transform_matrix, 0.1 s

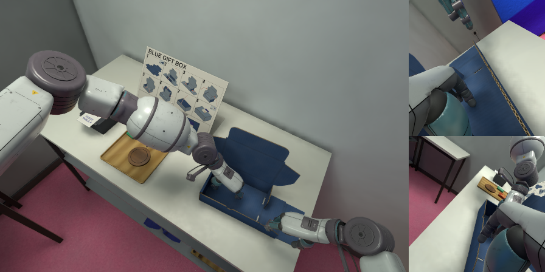R 581 -248 120, 0 7 -100, -2 100 7, 45, tips 20 13 152, 21 103 153, 9 54 93. L 655 -18 24, 8 0 -100, -14 99 -1, 46, tips 21 -13 154, 21 -103 155, 8 -55 93. Camera 264 -98 883, 53 28 -80, 54 -84 7
right matrix: -1.000 -0.015 -0.003 0.581 -0.015 0.997 0.075 -0.248 0.002 0.075 -0.997 0.120; gripper: 0.045; thumb: 0.020 0.013 0.152; index: 0.021 0.103 0.153; middle: 0.009 0.054 0.093
left matrix: -0.988 -0.135 0.076 0.655 -0.135 0.991 0.001 -0.018 -0.076 -0.009 -0.997 0.024; gripper: 0.046; thumb: 0.021 -0.013 0.154; index: 0.021 -0.103 0.155; middle: 0.008 -0.055 0.093

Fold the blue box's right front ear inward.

right matrix: -1.000 -0.015 -0.002 0.581 -0.015 0.997 0.075 -0.248 0.001 0.075 -0.997 0.120
left matrix: -0.988 -0.136 0.077 0.655 -0.136 0.991 0.001 -0.018 -0.077 -0.009 -0.997 0.017; thumb: 0.021 -0.013 0.153; index: 0.022 -0.104 0.154
